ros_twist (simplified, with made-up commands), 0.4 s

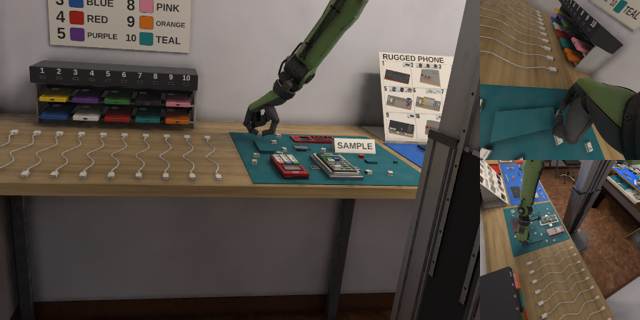R 97 -645 19, -5 4 -100, 74 -67 -6, 4, tips 18 33 106, 18 59 108, 6 44 64, -10 42 57. Base. Camera 473 559 355, -24 -92 -31, -97 23 7

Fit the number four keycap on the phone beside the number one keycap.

twist: {linear: {x: 0.086, y: 0.114, z: 0.010}, angular: {x: -0.01, y: 0.01, z: 0.68}}
gripper: {position: 0.000}
thumb: {thumb_x: 0.000, thumb_y: 0.000, thumb_z: 0.000}
index: {index_x: 0.000, index_y: 0.000, index_z: 0.000}
middle: {middle_x: 0.000, middle_y: 0.000, middle_z: 0.000}
ring: {ring_x: 0.000, ring_y: 0.000, ring_z: 0.000}
cmd_vel: {linear: {x: 0.000, y: 0.000}, angular: {z: 0.000}}
